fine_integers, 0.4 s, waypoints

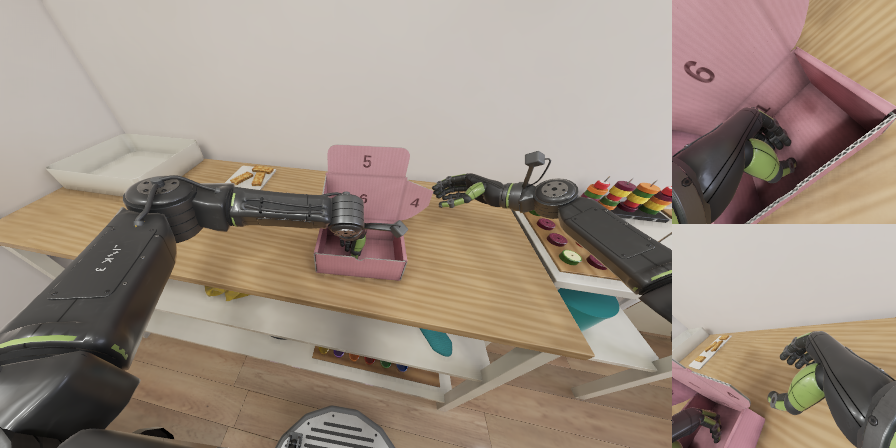R 631 -202 139, -3 88 -48, 100 4 1, 53, tips 15 13 124, 21 81 125, 4 81 126, -13 81 122, -28 83 109. L 494 11 18, -13 1 -99, -99 10 13, 19, tips 15 -28 124, 20 -61 124, 4 -63 124, -13 -67 122, -27 -69 109. Base. Head 8 43. Camera 101 10 496, 72 10 -68, 14 -99 0
63054,-20203,13900,-15311,-15961,-9126,5293,1465,1296,12382,2105,8064,12533,386,8113,12566,-1275,8125,12176,-2757,8332,10896,49352,1053,1779,20384,-22641,-1377,1917,1471,-2770,12442,2045,-6056,12409,393,-6317,12422,-1265,-6674,12164,-2739,-6894,10909,0,0,0,1382,7505

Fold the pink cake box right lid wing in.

63775,-19079,13795,-15347,-15941,-9122,5253,1471,1305,12384,2098,8026,12527,388,8107,12570,-1275,8176,12116,-2838,8261,10914,48884,1243,150,20249,-22543,-1815,3638,1467,-2759,12484,2255,-8124,12821,389,-7598,12885,-1268,-6695,12170,-2743,-6878,10908,26,3,4,1367,7503
